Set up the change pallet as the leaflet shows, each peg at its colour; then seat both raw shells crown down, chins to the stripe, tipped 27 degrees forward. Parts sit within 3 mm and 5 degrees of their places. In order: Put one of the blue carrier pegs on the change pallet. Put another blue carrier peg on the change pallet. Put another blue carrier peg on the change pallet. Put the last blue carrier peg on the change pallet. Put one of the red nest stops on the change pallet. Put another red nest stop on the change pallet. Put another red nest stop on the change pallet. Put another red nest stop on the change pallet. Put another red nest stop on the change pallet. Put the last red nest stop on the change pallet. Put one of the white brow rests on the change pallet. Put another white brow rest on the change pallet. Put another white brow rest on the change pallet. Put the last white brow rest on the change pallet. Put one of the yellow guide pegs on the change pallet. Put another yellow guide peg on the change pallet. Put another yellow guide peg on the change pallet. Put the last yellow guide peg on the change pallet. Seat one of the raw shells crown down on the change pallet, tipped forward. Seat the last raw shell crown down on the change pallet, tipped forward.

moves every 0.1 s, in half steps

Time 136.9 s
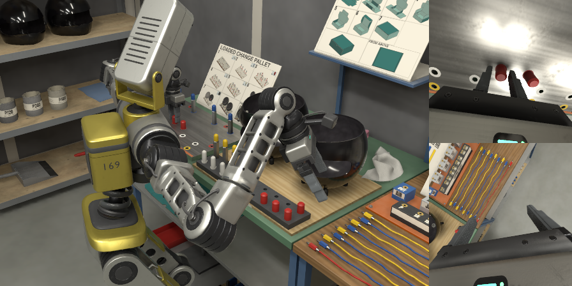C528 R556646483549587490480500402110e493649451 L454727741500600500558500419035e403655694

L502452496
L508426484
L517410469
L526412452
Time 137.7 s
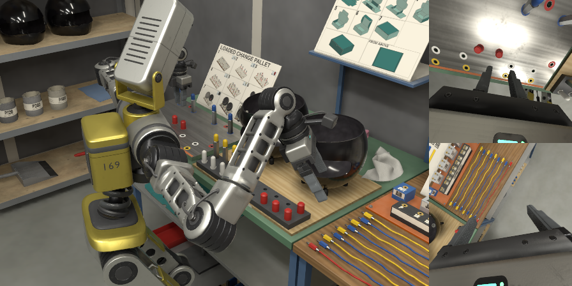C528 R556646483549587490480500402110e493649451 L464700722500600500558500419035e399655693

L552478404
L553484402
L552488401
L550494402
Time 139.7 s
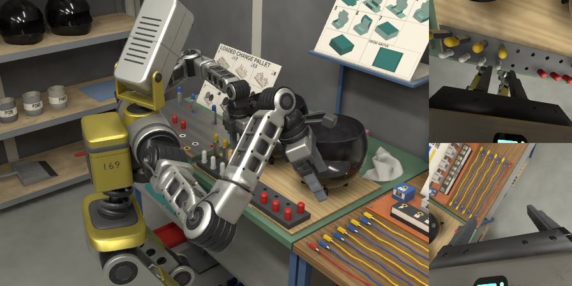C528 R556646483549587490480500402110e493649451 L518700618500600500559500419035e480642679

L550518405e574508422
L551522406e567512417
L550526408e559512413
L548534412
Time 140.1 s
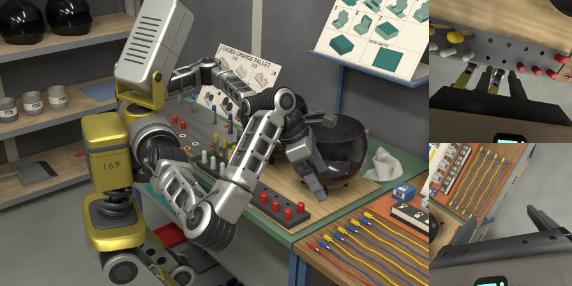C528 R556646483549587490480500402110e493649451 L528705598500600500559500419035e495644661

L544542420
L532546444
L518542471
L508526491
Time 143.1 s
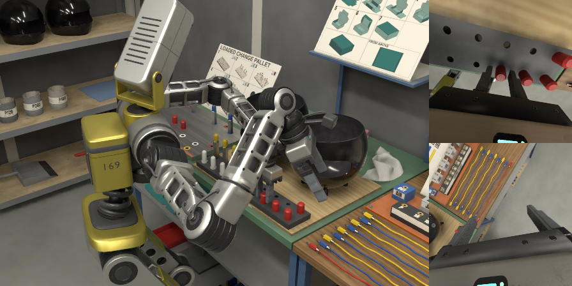C528 R556646483549587490480500402110e493649451 L536724585500600500558500419035e501656647

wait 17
L500500500500500500465
hold
hold
hold
hold
hold
hold
hold
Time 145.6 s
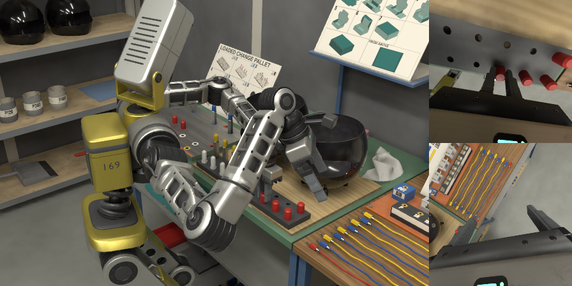C528 R556646483549587490480500402110e493649451 L535724585500600500558500419021e501656647

L500474500
Re498500501 L500448503e498466504
L494434515
L486434531
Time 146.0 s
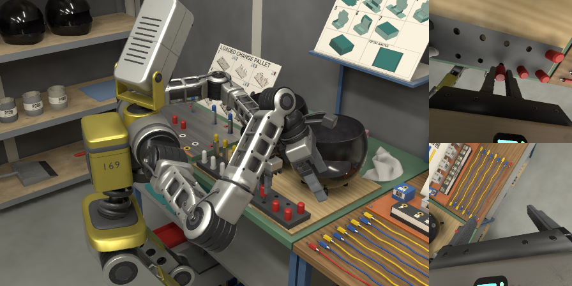C528 R556646483549587490480500402110e493649451 L535716586501600500558500419021e501650649

L479432554
L471432571
L467436582
L464444587503502500500e446466578
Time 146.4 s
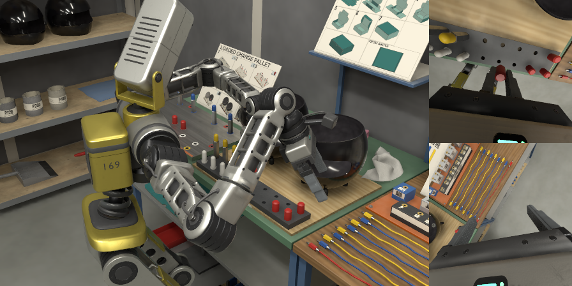C528 R556646483549587490480500402110e493649451 L530701600501600500558499419021e494643663

L463452592e440470575
L461460596e432480576
L460468598
L459476600500500500500
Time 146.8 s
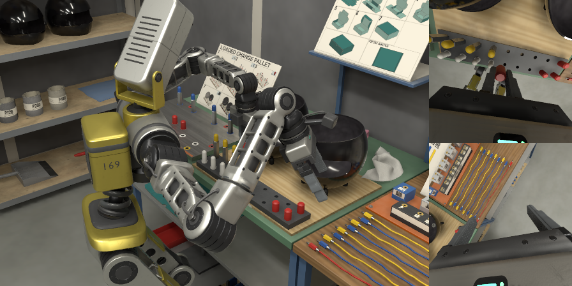C528 R556646483549587490480500402110e493649451 L522692620501600501558500418021e480639679

L459484600
L458492602
L458500602
L458508602e408514542
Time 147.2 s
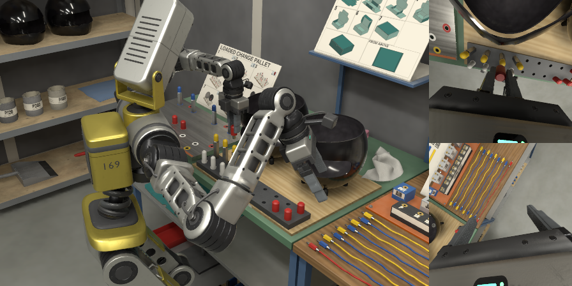C528 R556646483549587490480500402110e493649451 L513690642502600500558499418021e460641692

L459516600e409516533
L460524598e411524526
L458534596e415524518
L460542595501498502500
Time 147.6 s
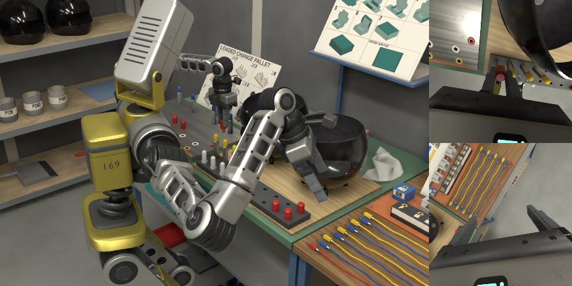C528 R556646483549587490480500402110e493649451 L504695663501600500558499418021e441646698

L464550590
L466562583
L470572572
L474578561500500500500
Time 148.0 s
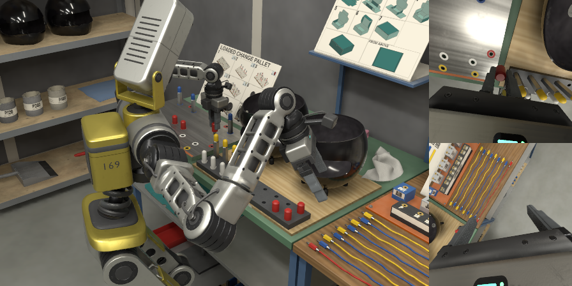C528 R556646483549587490480500402110e493649451 L497708681501600500558500419021e427651699

L482570539
L490554520500498500500
L498528507
L500508503
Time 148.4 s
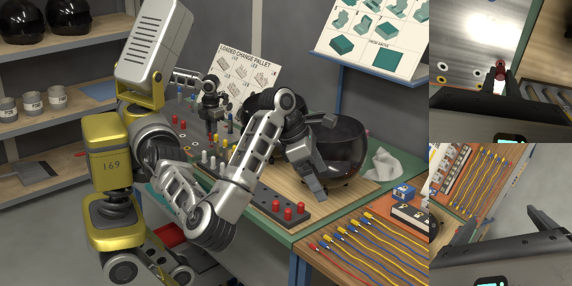C528 R556646483549587490480500402110e493649451 L494720687500600500559500419021e424654699

hold
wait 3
L500500497
hold
hold
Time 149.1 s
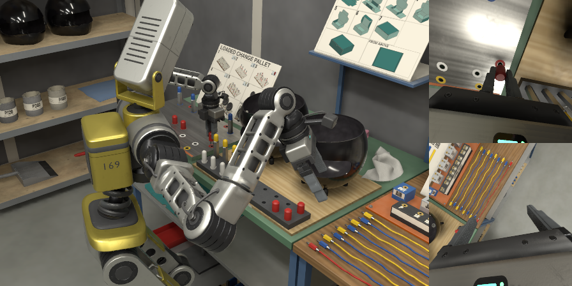C528 R556646483549587490480500402110e493649451 L494720686500600500559500419021e424654699

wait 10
L500506503
L500512503
L498518501
L500520500
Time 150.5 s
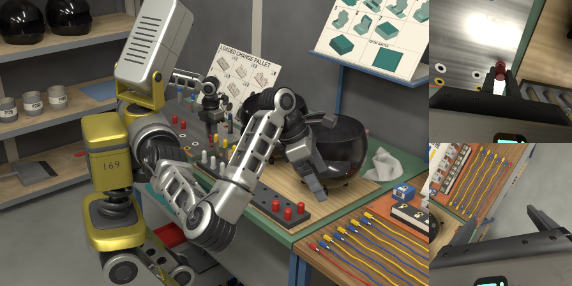C528 R556646483549587490480500402110e493649451 L494722687500600500559500419021e424654699

L500524500
L500528500
L500518500
hold
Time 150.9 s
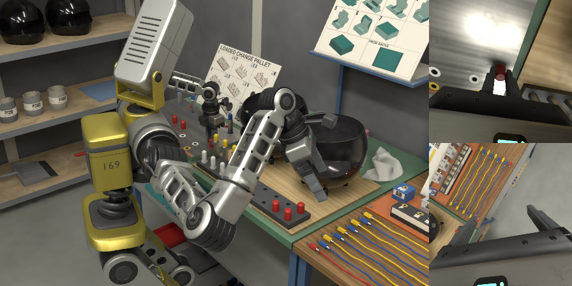C528 R556646483549587490480500402110e493649451 L494727687500600500559500419021e425655699

hold
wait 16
L500502500500500500515
L500504500500500500514
hold
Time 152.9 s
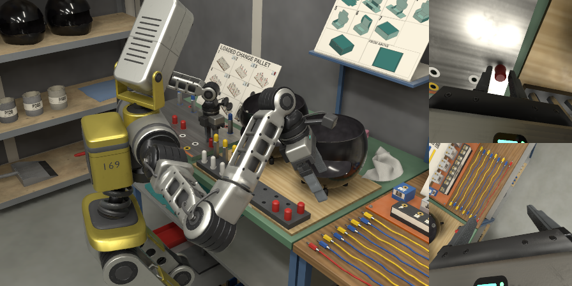C528 R556646483549587490480500402110e493649451 L494727687500600500559500419035e425655699

hold
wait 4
L500474500
L502448496500502500500
L508422484500506497500
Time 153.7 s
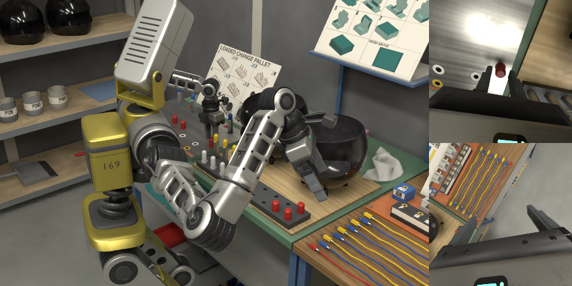C528 R556646483549587490480500402110e493649451 L494722686500600500558500419035e424654699

L517408469499510493500
L526410449499516488500
L537424430499522486500e526480500
L545444414499526483500e541478501
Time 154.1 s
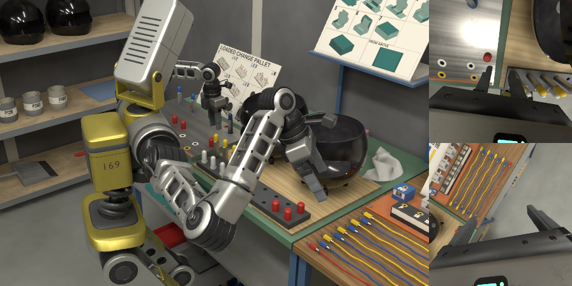C528 R556646483549587490480500402110e493649451 L500704676508600499549495413035e426651699

L549460403500526480500
L551474399500528480500
L552484398498530478500
L551492396498530478500
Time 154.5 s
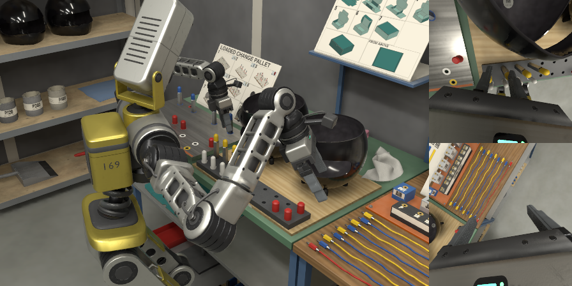C528 R556646483549587490480500402110e493649451 L510697655523597496528489405035e439648699

L550494395498530478500e571488487
L551498394498528478500
L553500395500528477500
L550504395498530478500
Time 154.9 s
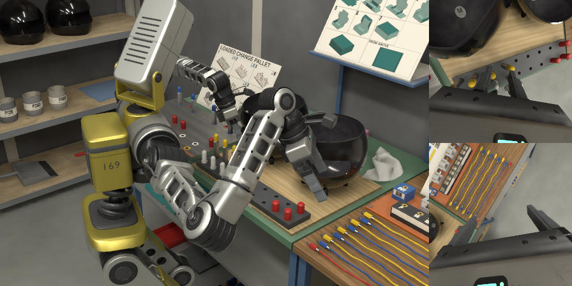C528 R556646483549587490480500402110e493649451 L521697632536593489505486401035e456646695

L550504395498530478500
L551506396498528478500e581504457
L553508395498528478500e577506455
L550510395500528477500e575516449
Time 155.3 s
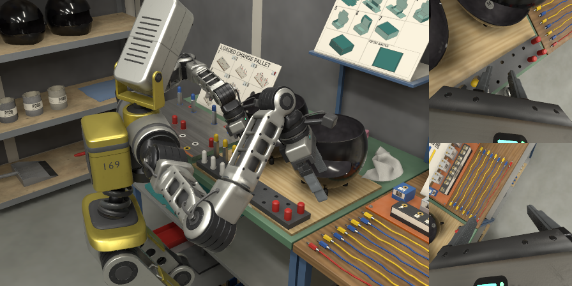C528 R556646483549587490480500402110e493649451 L531698610546586479482486403035e473647685

L550512395500528477500e571522444
L550514395498530478500e564522442
L549516398498530478500e557522440
Re503502500 L549520398500528477500e553526435
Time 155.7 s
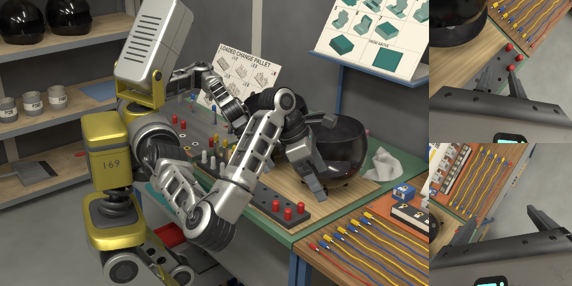C528 R556646483549587490480500402110e493649450 L541701587553578468459490409035e488652672

L548524399500528477500e548532432
L546532403498528478500e541536432
L542540411500526480500e533536436
L530546438500518484500
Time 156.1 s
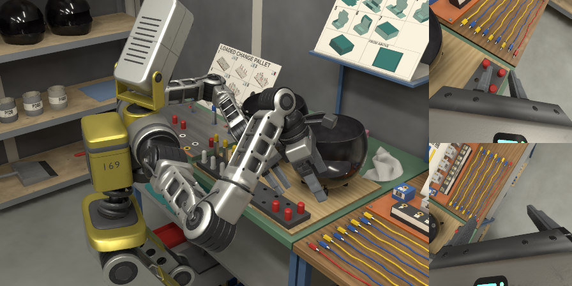C528 R556646483549587490480500402110e493649451 L551707565557569456441498419035e497659658

L518544468500510490500
L508530491499504496500
hold
hold
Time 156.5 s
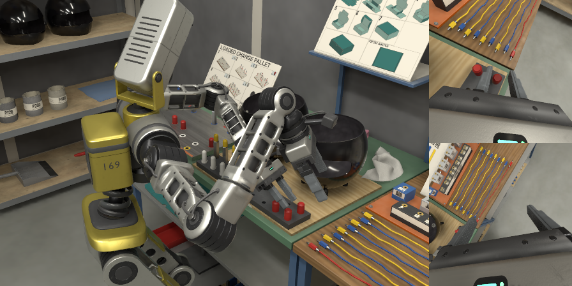C528 R556646483549587490480500402110e493649451 L553713561558567453437500422035e498664654

L501500502
hold
hold
L501500502
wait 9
L500504500
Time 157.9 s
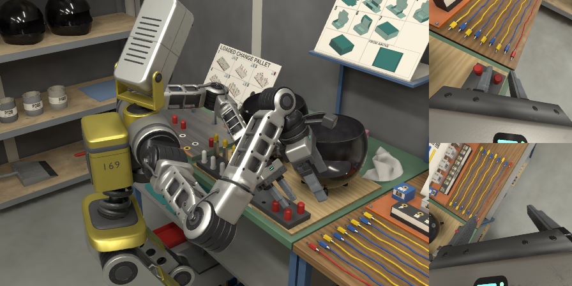C528 R556646483549587490480500402110e493649451 L553713561558567453437500422035e498664654

L503526500
L503546500
L500546500
L498532501
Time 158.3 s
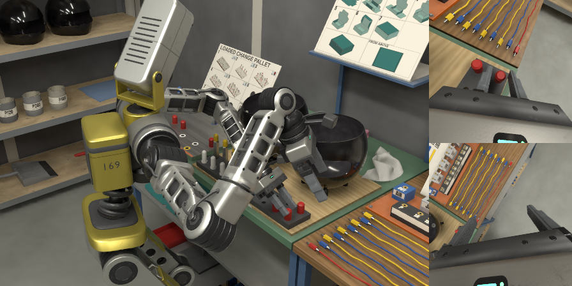C528 R556646483549587490480500402110e493649451 L553721561558567453437500422035e497669653

L498516501
hold
L500500500
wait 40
L499500498500500500465
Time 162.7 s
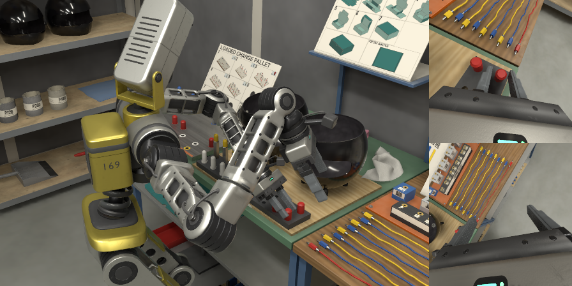C528 R556646483549587490480500402110e493649451 L553722561558567453437500422035e497670653

hold
hold
hold
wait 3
L500472500
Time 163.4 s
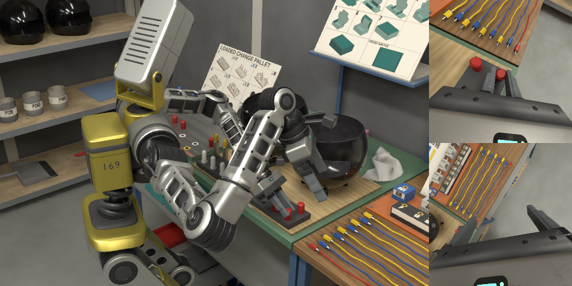C528 R556646483549587490480500402110e493649451 L553723561558567453437500422021e497670653

L500444503e506456508
L494422512502500503500
L489412524504500505500
L477412546505498506500
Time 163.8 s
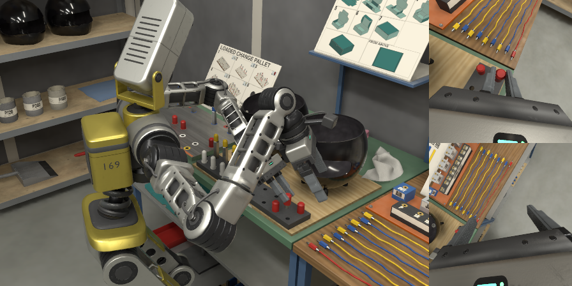C528 R556646483549587490480500402110e493649451 L552707564557568454437500422021e497659657

L468422566507498509500
L463434580509496511500e461432561
L459444588509494511500e453442563
L456452593509494511500e442452566
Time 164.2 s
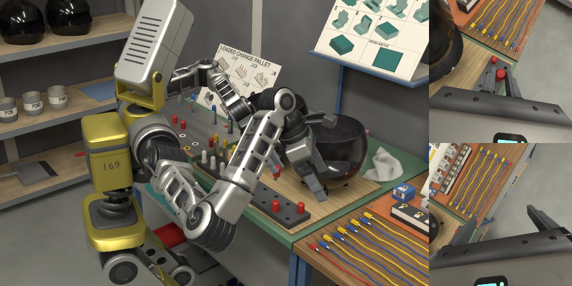C528 R556646483549587490480500402110e493649451 L544692580553574460440500420021e490645669

L457460597506492511500e433464567
L457466600506490511500
L457468600507490509500
L455474601506490508500
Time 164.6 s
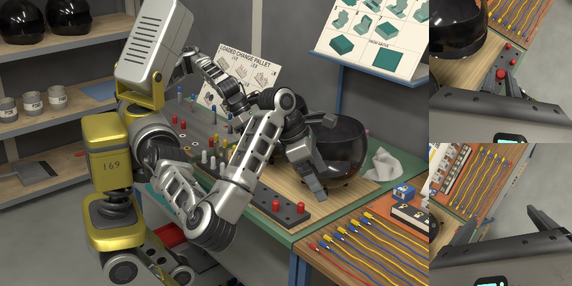C528 R556646483549587490480500402110e493649451 L535684601550580467445500417021e474639683

L456476603503488508500
L455478604503488508500e403496548
L455482604503488508500
L457484605503486508500
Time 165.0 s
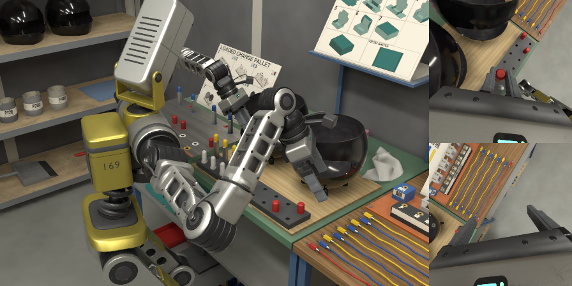C528 R556646483549587490480500402110e493649451 L525679622549583473452500412021e454639694

L457486607505486506500
L457486607504486505500
L457488607501484504500
L458492609501484504500
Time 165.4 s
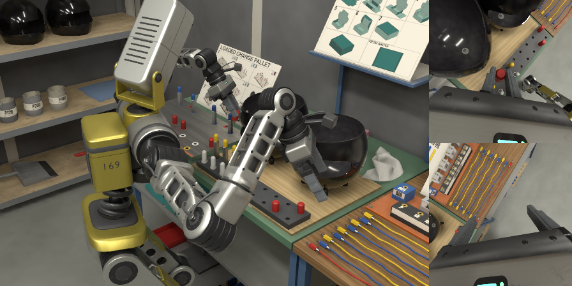C528 R556646483549587490480500402110e493649451 L516676645549585479461500408021e433644699

L458492609502484503500
L460494608502482503500
L459496606501482502500
L460498608501482502500
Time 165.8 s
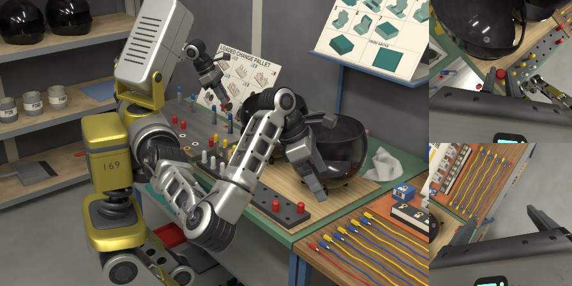C528 R556646483549587490480500402110e493649451 L508675668549586486473500404021e415650698

L460498608500482500500
L460498608500480500500
L460500608500480500500
Re498500501 L461502606502480499500e465518487
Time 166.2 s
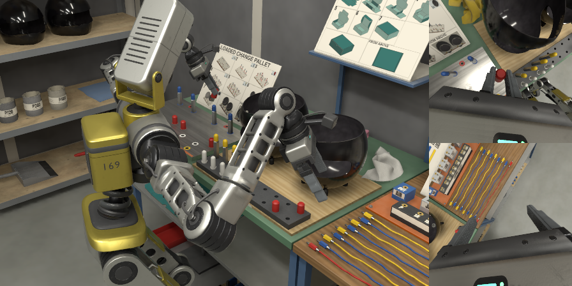C528 R556646483549587490480500402110e493649451 L499674691551586492486499401021e404653695

L463504608500480497500e470518488
L463506608500478497500e476514489
L463508608502478496500e480510490
L464510607502478493500
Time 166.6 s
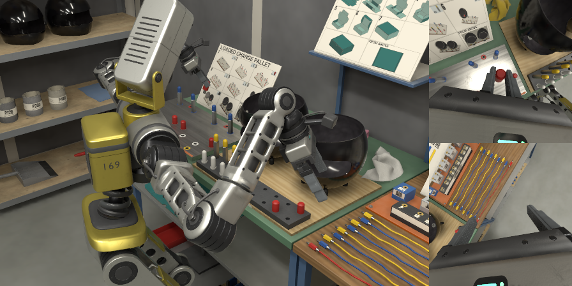C528 R556646483549587490480500402110e493649451 L491675714554584500501500400021e398656692

L464512607501476494500
L466516608501476494500
L466518608502476493500
L467522607504474492500
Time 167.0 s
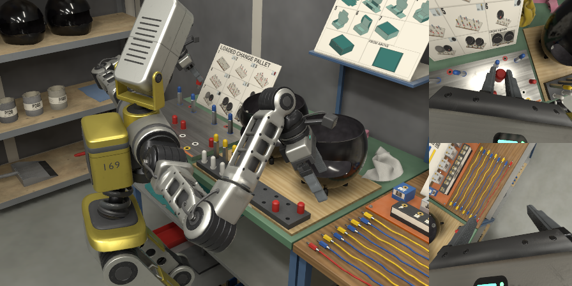C528 R556646483549587490480500402110e493649451 L484679737557582510518499402021e397656692

L470526607504474492500
L471534606504474489500
L472540603506474488500
L475546601506472488500
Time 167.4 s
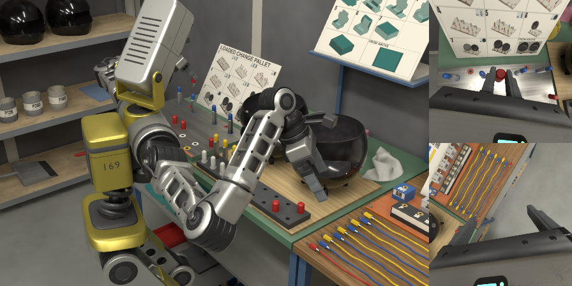C528 R556646483549587490480500402110e493649451 L477686760560577523536500407021e399656693

L480554597506474488500
L482568588507476489500
L485578575507478489500
L492582557507482489500
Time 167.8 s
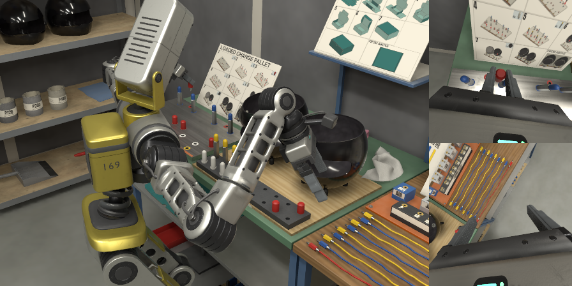C528 R556646483549587490480500402110e493649451 L473700779561571536552499415021e405655695

L495584542507486492500
L495576527505490496500
L498564514502494499500
L501542504
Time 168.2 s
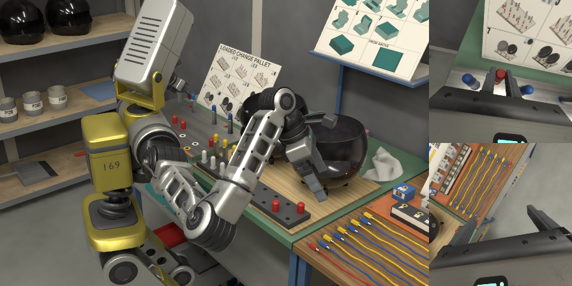C528 R556646483549587490480500402110e493649451 L472715785560567543558500419021e414656698

L502520499
L502504499
hold
hold
hold
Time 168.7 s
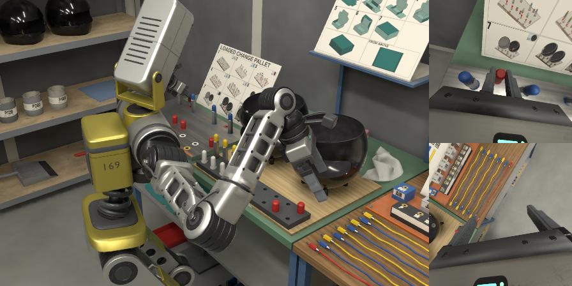C528 R556646483549587490480500402110e493649451 L472718785560567543558500419021e415656698

hold
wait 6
L500506500
L501514502
L501518502
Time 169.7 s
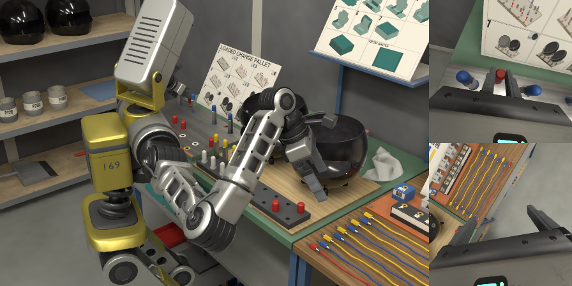C528 R556646483549587490480500402110e493649451 L472720785560567543558500419021e416657698

L500522500
L500524500
L500528500
L500518500
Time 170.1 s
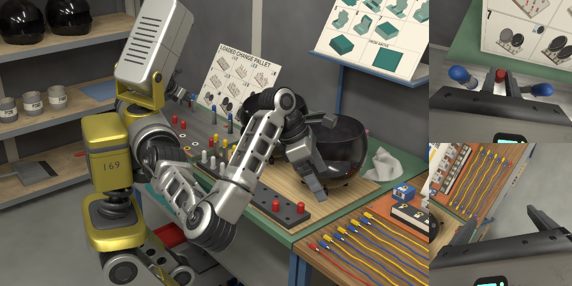C528 R556646483549587490480500402110e493649451 L472725785560567543559500419021e418660698

L500506500
hold
L500502500500500500500
hold
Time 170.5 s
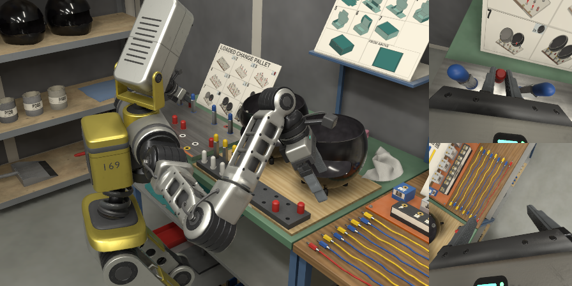C528 R556646483549587490480500402110e493649451 L472725785560567543559500419021e418660698

hold
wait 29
L500502500500500500515
L500502500500500500514
L500502500
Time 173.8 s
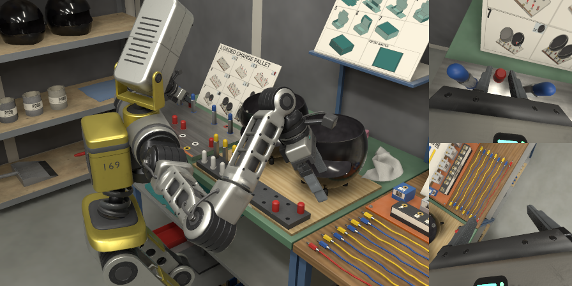C528 R556646483549587490480500402110e493649451 L472725785560567543559500419035e418661698

hold
hold
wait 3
L500476500
L502450499
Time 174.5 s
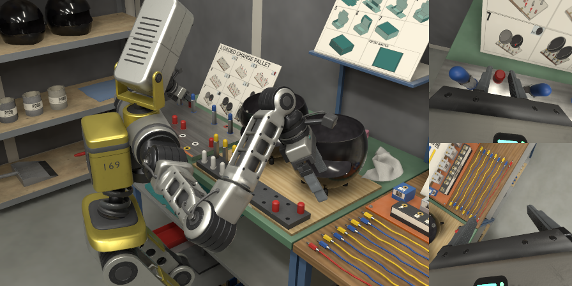C528 R556646483549587490480500402110e493649451 L472722785560567543559500419035e417660698

L502420493500502500500
L505402486500504503500
L508394478500504503500
L512396470499506506500
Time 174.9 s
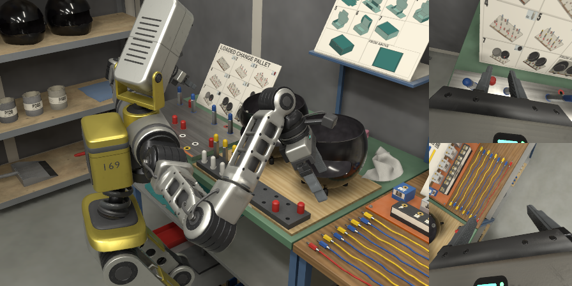C528 R556646483549587490480500402110e493649451 L474701782560568542556501417035e408654696

L516402459499508506500
L519408447499510508500
L525418435499510508500
L528426425499512508500
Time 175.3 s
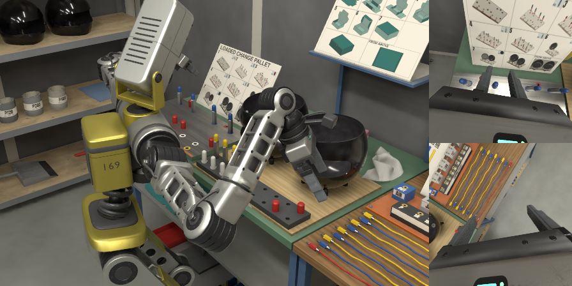C528 R556646483549587490480500402110e493649451 L478682769559572537551503414035e401651694

L531438417499514511500
L534448410499514511500
L536458403497514510500
L538464399497516510500
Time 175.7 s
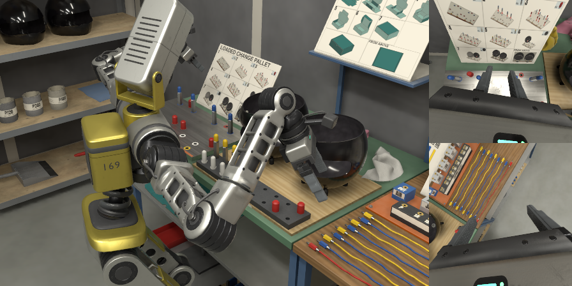C528 R556646483549587490480500402110e493649451 L485671750556576531542507409035e398649692

L538472396499516511500
L540480395499516511500
L541486394496516511500
L540490392496516511500
